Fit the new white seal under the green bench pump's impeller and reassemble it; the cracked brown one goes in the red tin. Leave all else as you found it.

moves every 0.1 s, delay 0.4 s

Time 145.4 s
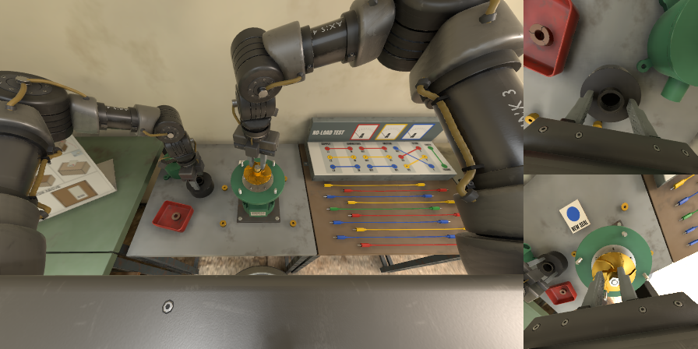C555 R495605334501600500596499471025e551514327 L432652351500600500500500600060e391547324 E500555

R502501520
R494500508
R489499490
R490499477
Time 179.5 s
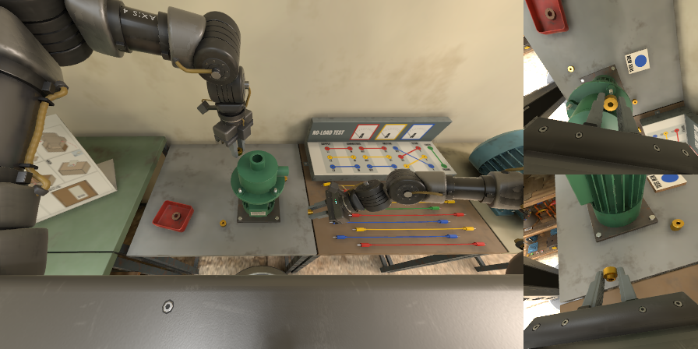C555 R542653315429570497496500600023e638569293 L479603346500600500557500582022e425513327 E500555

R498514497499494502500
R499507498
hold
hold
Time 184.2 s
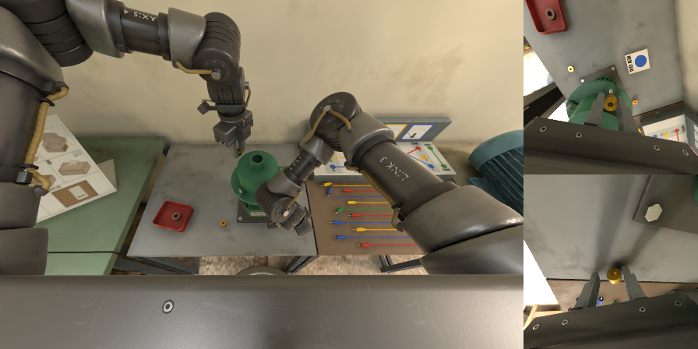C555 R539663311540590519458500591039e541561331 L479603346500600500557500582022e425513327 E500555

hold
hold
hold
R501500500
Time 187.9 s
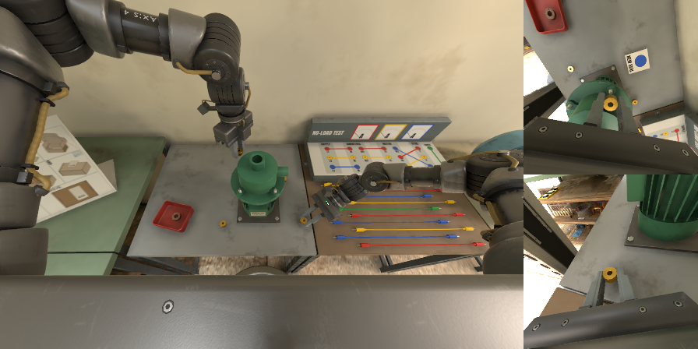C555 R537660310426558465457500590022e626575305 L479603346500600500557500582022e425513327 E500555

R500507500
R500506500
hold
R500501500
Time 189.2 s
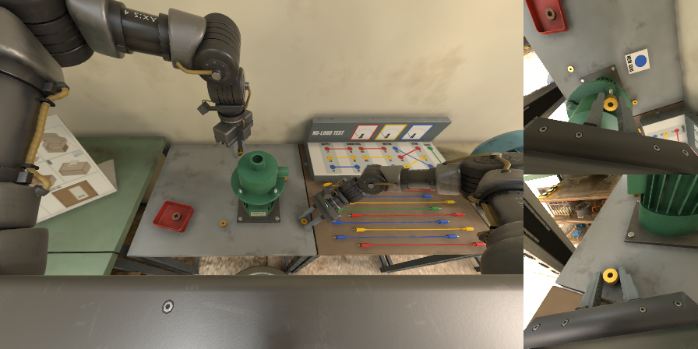C555 R537663310426558465457500590035e625577305 L479603346500600500557500582022e425513327 E500555

R502488501510500479500e496471514
R500493500511500477500
R500496500511500476500
R500496500511500476500
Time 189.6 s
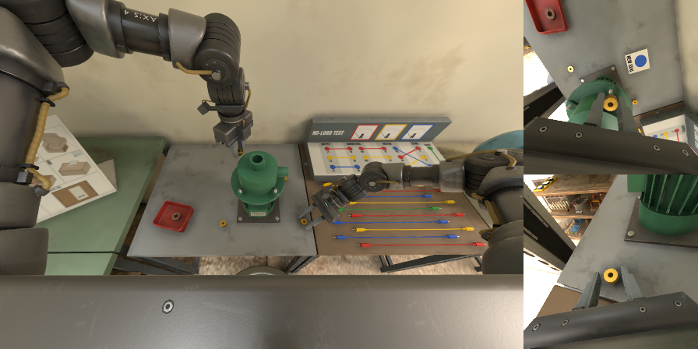C555 R538661311432565468457500590036e625575305 L479603346500600500557500582022e425513327 E500555

R499496499511500476500
R499495499511500475500
R499495500511500475500
R499494500511500477500
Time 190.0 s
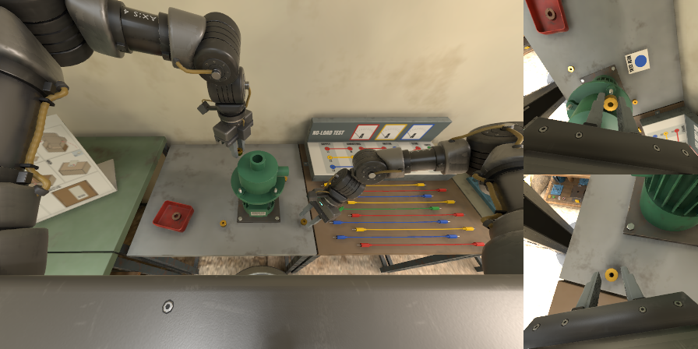C555 R538658311458589480458500591036e621564313 L479603346500600500557500582022e425513327 E500555

R500496500507500486500
hold
R502501499500500499500
hold
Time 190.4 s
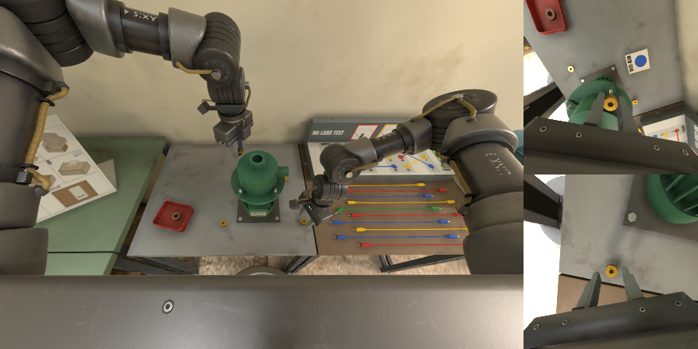C555 R538656311492600496458500591036e598557327 L479603346500600500557500582022e425513327 E500555

hold
hold
hold
R499500500
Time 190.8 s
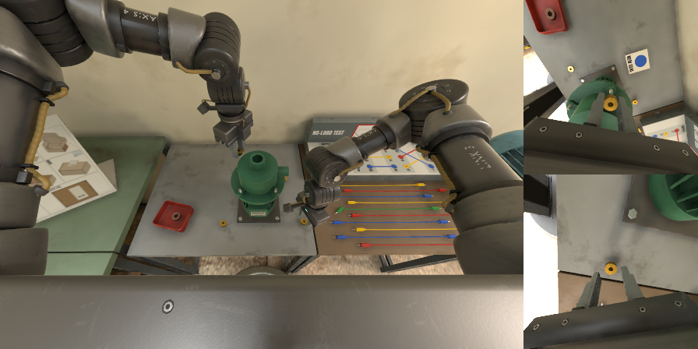C555 R538655311500600501458499591036e586554331 L479603346500600500557500582022e424513327 E500555

hold
hold
hold
R500510499e498506500 L501500500
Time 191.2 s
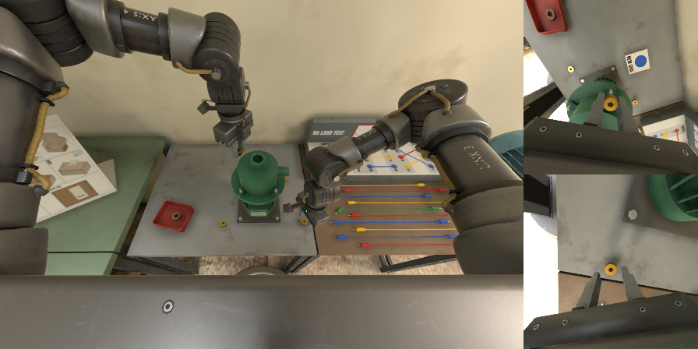C555 R538655311500600501458500591036e586555331 L480603346500600500557500582022e425513327 E500555

R501519499 L502502500
R501520500 L503513500
R501515500 L504523500500501500500
R500508500 L502518500
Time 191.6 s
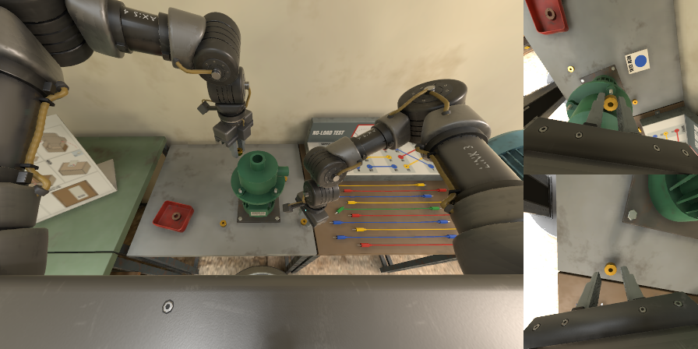C555 R538656311500600501458500591036e586555331 L480603346500600500557500582022e425513327 E500555

L500507500
hold
hold
hold
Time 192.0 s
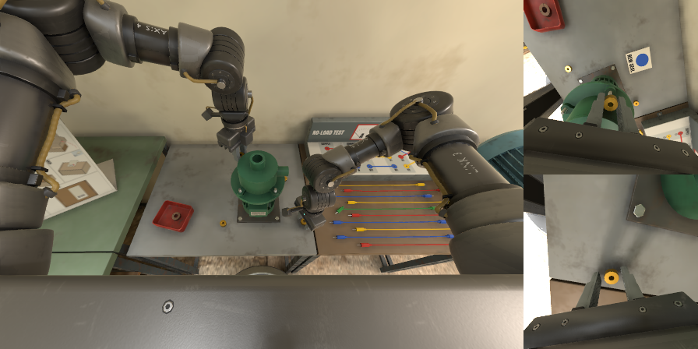C555 R538663310500600500458500591036e585561330 L481610346500600500557500582022e426517328 E500555

hold
hold
R501500501
hold
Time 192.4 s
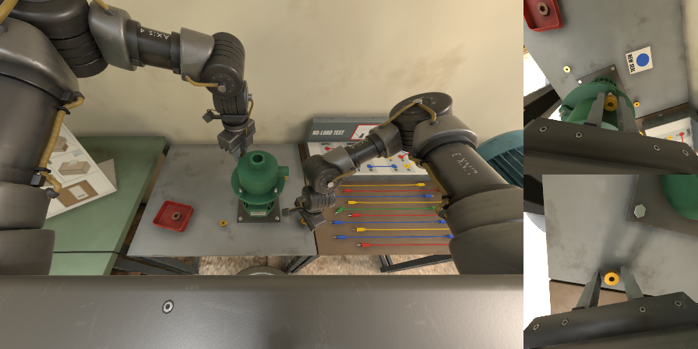C555 R538663311500600500458500591036e585561331 L481610346500600500557500582022e426517329 E500555

hold
hold
R500500500500500500464
hold
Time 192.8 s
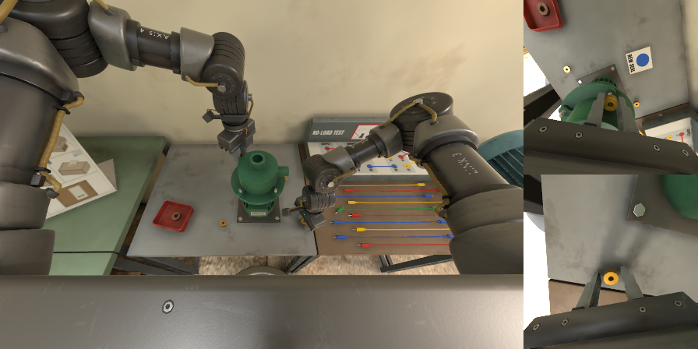C555 R539663311500600500458500591036e586561331 L481610346500600500557500582022e426517329 E500555

hold
hold
R501496499
R502489499 L500502499
R507478500500503500500 L499505499
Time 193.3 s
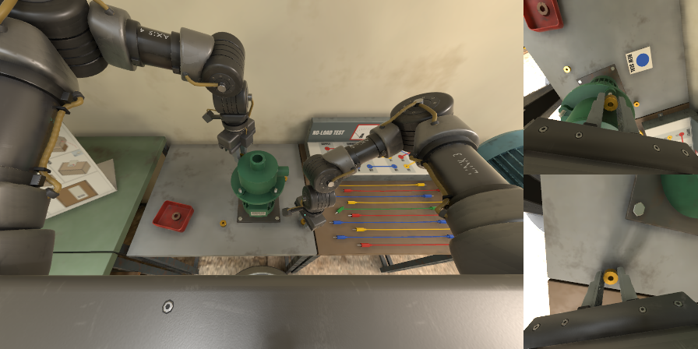C555 R539663311500600500458500591022e586561331 L481610346500600500557500582022e426517329 E500555

R514467500500508500500 L499506499
R519463500500516500500 L500506499
R520466500500526500500e521467494 L501507499
R518472501499533500500e520471492 L501509500500510500500
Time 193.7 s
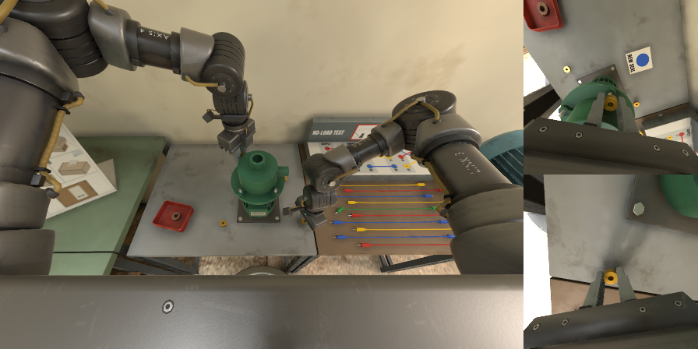C555 R539661311500600500458500591022e586559331 L481610346500600500557500582022e426518329 E500555

R515476502499535500500e517476492 L501509500499529500500e505498499
R512478502500536500500e514478493 L500506501500532500500e505497499
R509477502500535500500 L500500501500517500500e502496500
R507478501500535500500 L499500501500505500500
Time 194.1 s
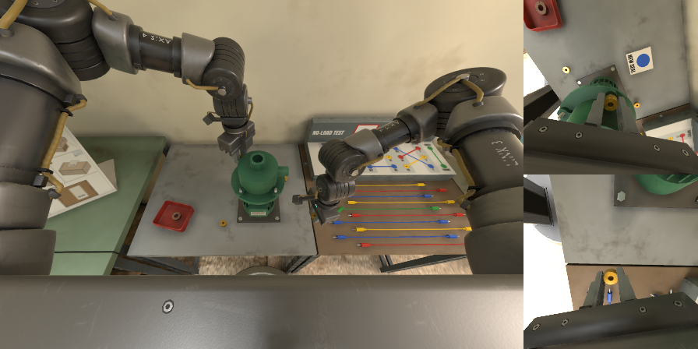C555 R546647311500600501480499598022e595547329 L481612347500600501557499582022e426519330 E500555

R506478503500535499500
R504478503500536499500
R501478503500536500500
R499478503500535500500e502477493
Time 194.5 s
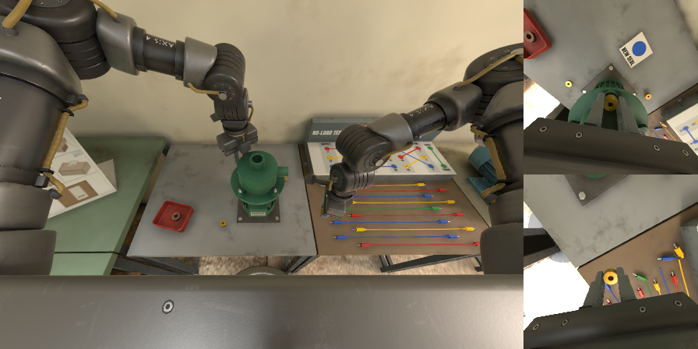C555 R552636312500600500539500592022e603534325 L481614346500600500582500558022e428518329 E500555

R498478504500535500500e500476493
R496478504500535500500e499478494
R495478504500536500500e498478494
R495478504500535500500e497478493
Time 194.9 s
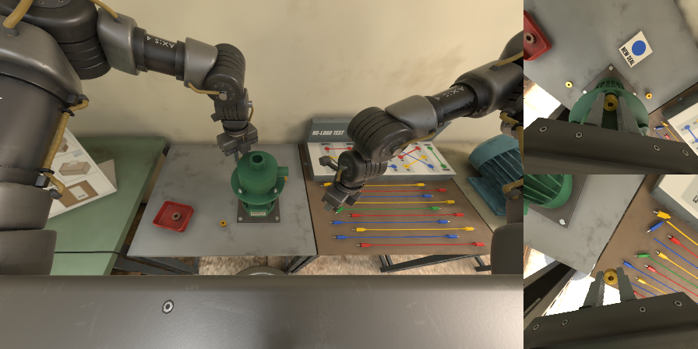C555 R553627313501600500576499565022e604528322 L481614346500600500582500557022e428518329 E500555

R494478504500535500500e497479493
R493478504500536500500e496480493
R492479504500535500500e495481494
R490480504500535500500e493482494
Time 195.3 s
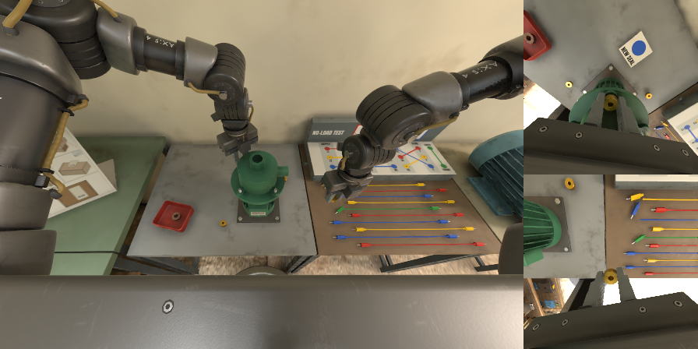C555 R552618314500600500599499517022e604517320 L481614346500600500582500557022e428518329 E500555

R488482504500535500500e491483496
R486484503500535500500e488485497
R483485503500536500500e485486499
R479487503500535500500e481489501
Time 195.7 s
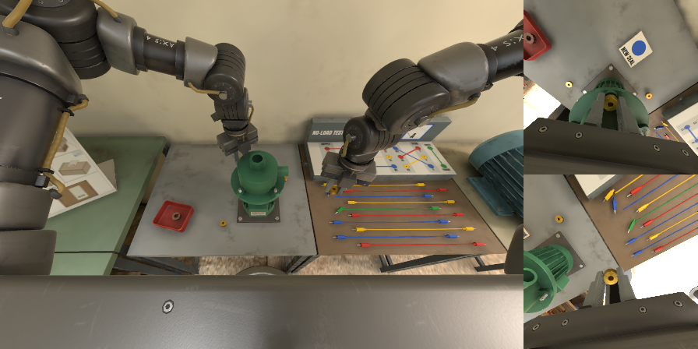C555 R549607316501600500591500459022e601507316 L481614346500600500582500557022e427518329 E500555

R474489503500535500500e477490503
R469493502500535500500e472493506
R464497502500536500500e466496509
R461499502500535501500e463498509
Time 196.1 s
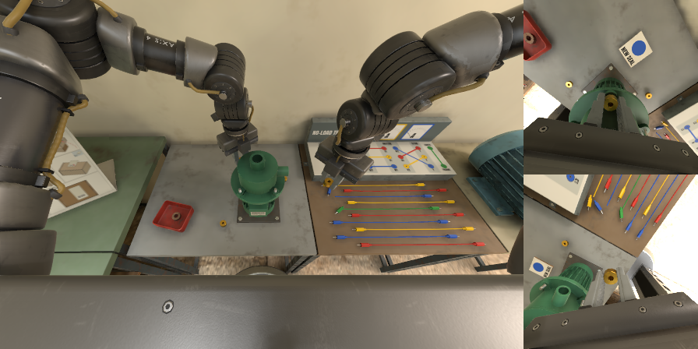C555 R543601317501600500563500422022e597502315 L481614346500600500582500557022e427518329 E500555

R459500502500535501500
R460506501500535500500
R462515501501534500500
R471524501501526500500
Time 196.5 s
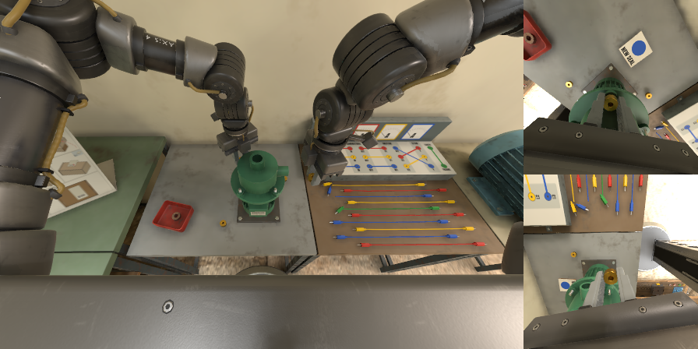C555 R528597318501600500509500400022e580498319 L481614346500600500582500557022e428518329 E500555

R484529501500514501500
R494523501500506501500e491516508
R499511500
R500502500
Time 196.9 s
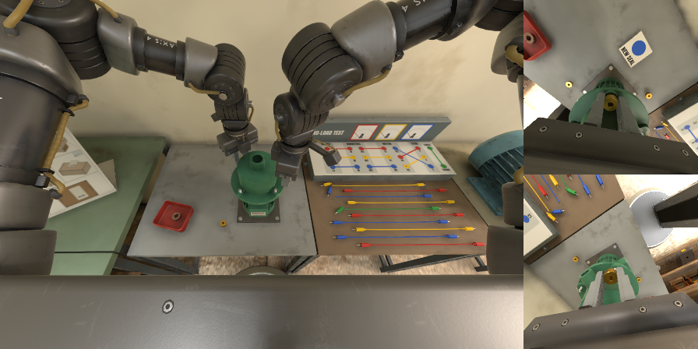C555 R514601319501600500464501407022e567501322 L481614346500600500582500557022e428518329 E500555

hold
hold
R500502501
R500504501
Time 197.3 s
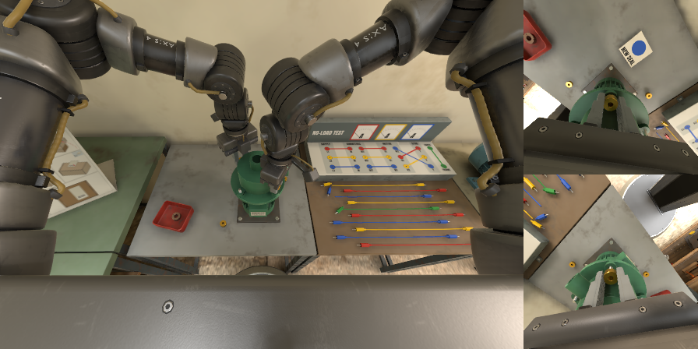C555 R509610319500600500451500413022e561508326 L481614346500600500582500557022e427518329 E500555

R500505501
R500506501
R499507500
R499509500500503500500
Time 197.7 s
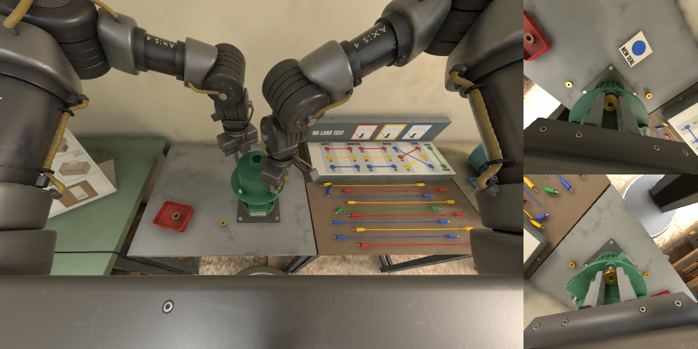C555 R509610319500600500452500413022e561509326 L481614346500600500582500557022e428518329 E500555

R499509500500519500500
R499509500500534500500
R500507500499526500500
R500501500500510500500
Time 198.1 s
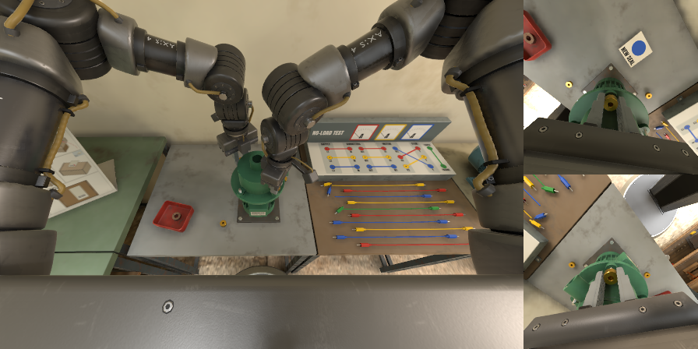C555 R509612319500600501451501413022e561510327 L481614347500600500582500557022e427518330 E500555

R501500500500502500500
hold
R501500500500500500510 L499500501501500500510
R501500500500500500508 L499500501501500500508
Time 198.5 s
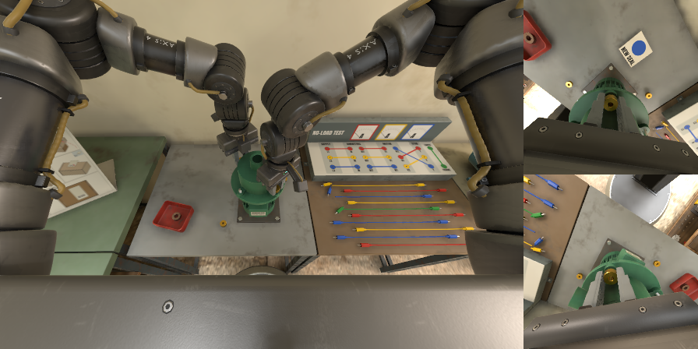C555 R509614319500600501425501434022e561513328 L481614346500600500582500557022e428518329 E500555

hold
R500500500
R500500500500499500500 L500499500500498500500
R503500497500496500500 L498499502500490500500
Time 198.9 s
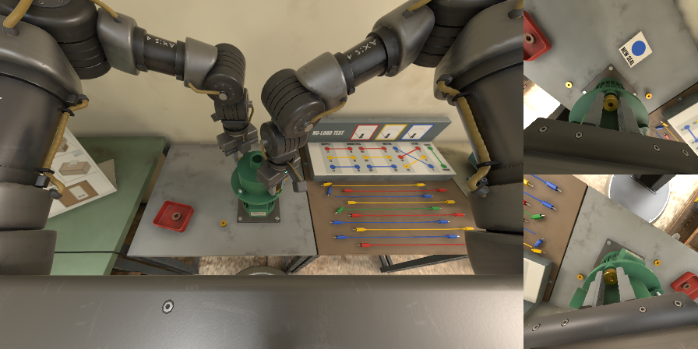C555 R509614319500600500424500434022e561513328 L481614346500600500582500557031e428518329 E500555

R506500495500493500500e503496498 L496500503500483500500
R509499497500494500500 L493500502500487500500
R509499501 L492499499
R500499508 L501499493
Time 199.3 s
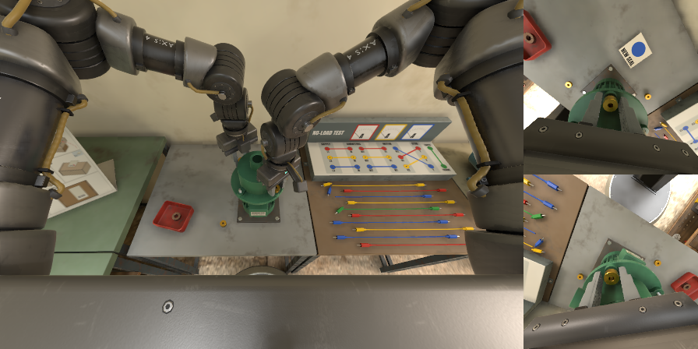C555 R510614319500600500426501433030e561513328 L480614347500600500578500562030e427518329 E500555

R492499513 L510500487
R488500508 L513500492
R491500498 L510501503
R500500488 L501500512
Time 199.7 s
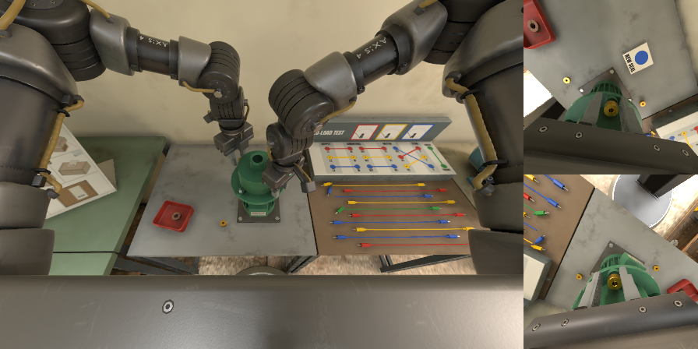C555 R512614318500600500430500428031e564512327 L478614347501600501570499571031e425519329 E500555

R510500486 L490500514
R513500493 L488499508
R510500504 L491499497
R500500513 L500500487
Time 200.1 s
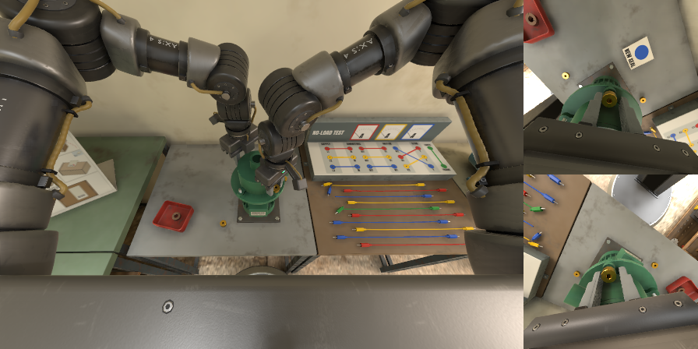C555 R508614319501600500430501429031e560512327 L482614346500600500570500571031e429519329 E500555

R490500514 L510500486
R488500509 L514500493
R491500498e487497498 L511500503
R500500488 L501500512e505499500
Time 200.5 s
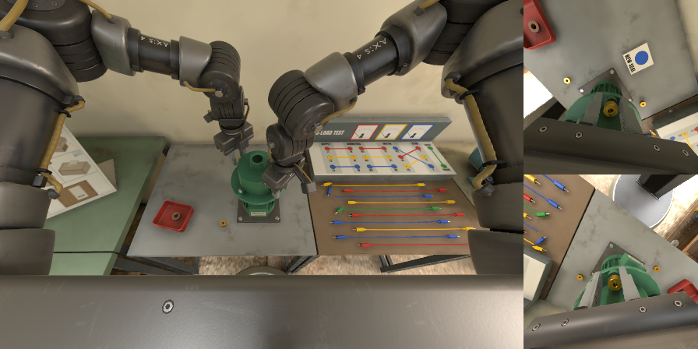C555 R512614317500600500430500428031e563512327 L478614347500600501570499571031e425519329 E500555

R510500486 L490500514e496497499
R513500494 L487500508
R510500504 L490500497
R500500513 L500500487
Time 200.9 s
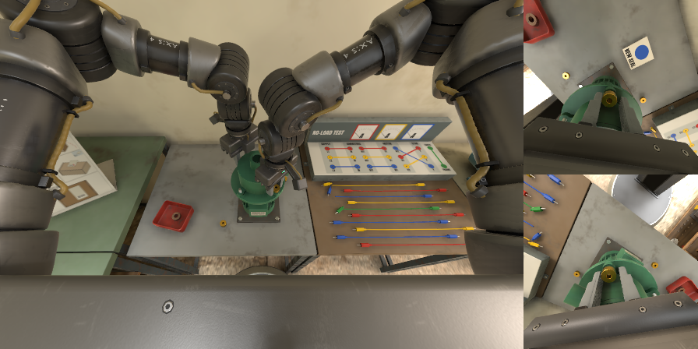C555 R508614319501600501430501429031e560512327 L482613346500600500571500571031e429519330 E500555

R490500514 L511499486
R488500508 L514500492
R491500498 L510500503
R500500488 L500500513
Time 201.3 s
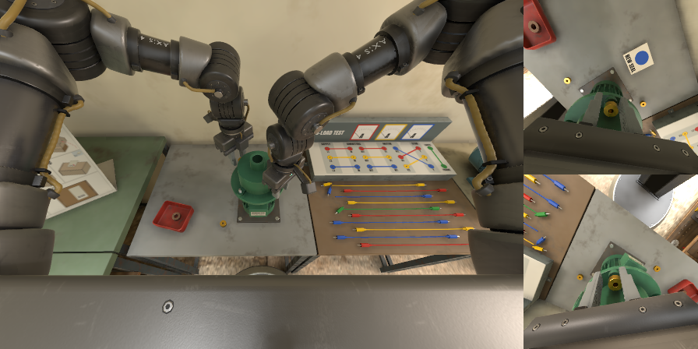C555 R512614317500600500430500429031e563512327 L478614347500600501570499571031e425519329 E500555

R510500486 L490500515
R513500494 L488500507
R510500504 L490499497
R500500513 L500500488
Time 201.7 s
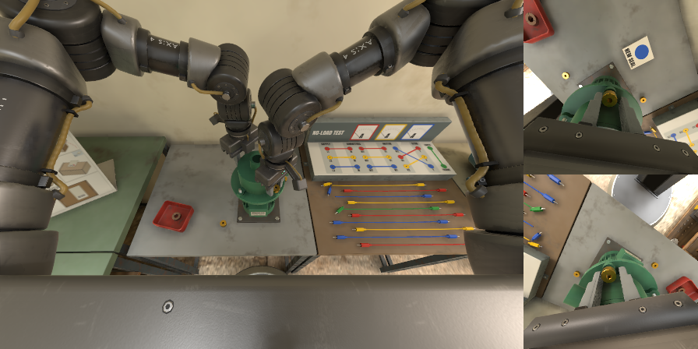C555 R508614319501600500430501429030e560513328 L482614346500600500571500571031e429519329 E500555

R490500514 L510500486
R487499508 L514500492
R491499498 L510500503
R500500488e495496498 L501500512
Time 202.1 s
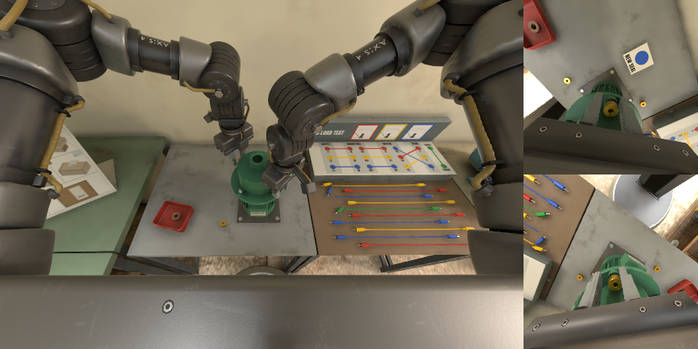C555 R512614317500600500430500429031e563513327 L478614347500600501570499571031e425519329 E500555

R510500486e505495498 L490500515
R513500493 L487500508
R510500504 L491500497
R501500512 L500500487
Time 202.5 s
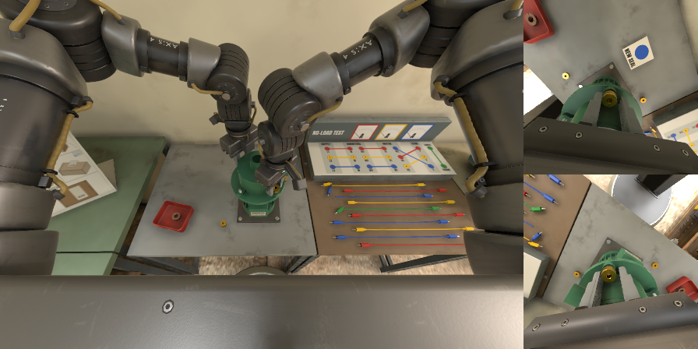C555 R508614319501600500430501429031e560513328 L482614346500600500571500571031e429519330 E500555

R490500514 L510499486e508495499
R487500508 L514500493e514497500
R491500497 L510500503
R500500488 L500500512
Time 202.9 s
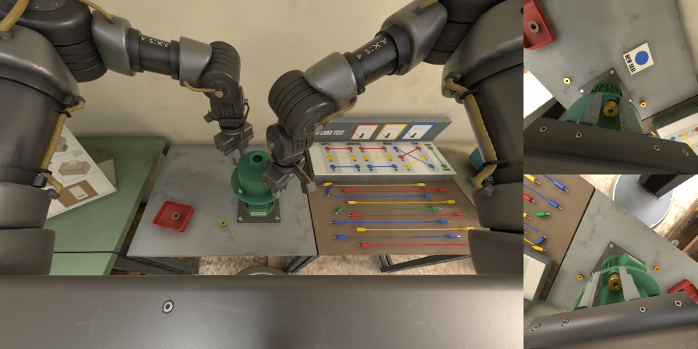C555 R511614318500600500430500428031e563512327 L479614347501600501570499571031e425519329 E500555

R510500487 L490500515
R513500493 L488500507
R510500504 L490499497
R500500513 L500500488
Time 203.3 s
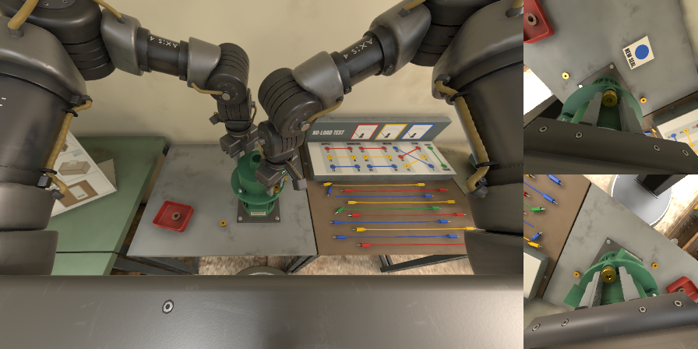C555 R508614319501600501430501429031e560513327 L482614346500600500571500571031e429519329 E500555

R490500514 L510500486
R488500508 L514500492
R491500498 L510501503
R500500488e494496498 L500500512
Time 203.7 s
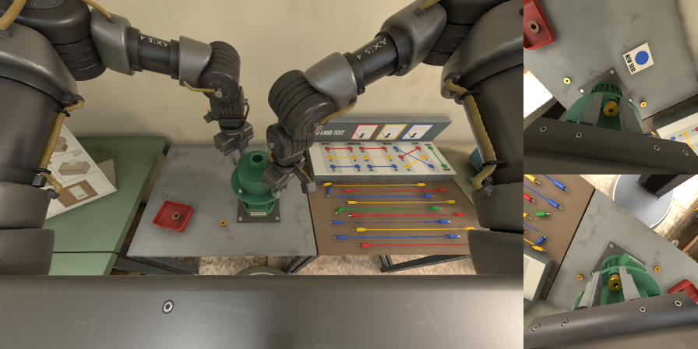C555 R512614318500600500430500428031e563512327 L478614347500600501570499571031e425519329 E500555

R510500486 L490500515
R513500494 L488500508
R511500504 L491499497
R501500512 L500500488
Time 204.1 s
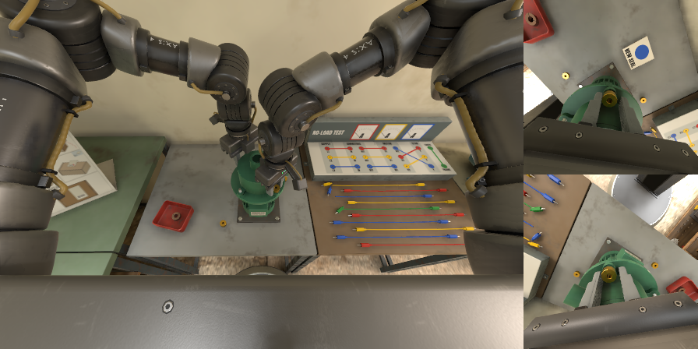C555 R508614319501600500430501429031e560513328 L482614346500600500571500571031e429519329 E500555

R490500514 L510500486
R487500509 L513500492
R490500498 L510501504
R500500488 L501500513
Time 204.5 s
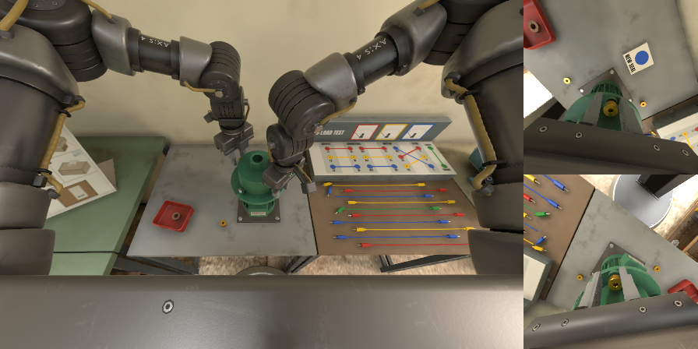C555 R512614317500600500430500429031e563512327 L478614347500600501570499571031e425519329 E500555

R511500486 L490500514e496497499
R513500493 L488500508
R510500505 L491499497
R500500513 L500500487
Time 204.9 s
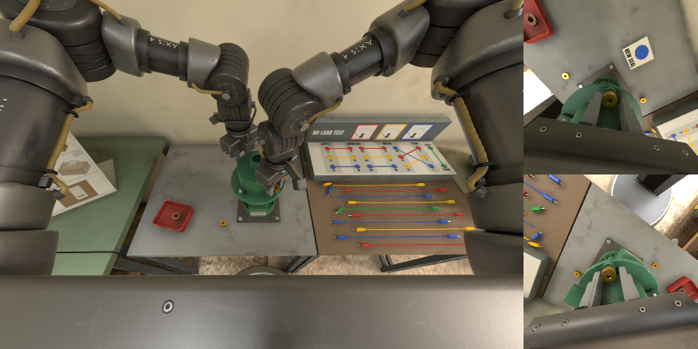C555 R508614319501600500430501429031e560513328 L482614346500600500571500571031e429519330 E500555

R490500514 L510500486
R487500509 L514500493
R491500498e487496498 L510501503
R500500488 L500500512
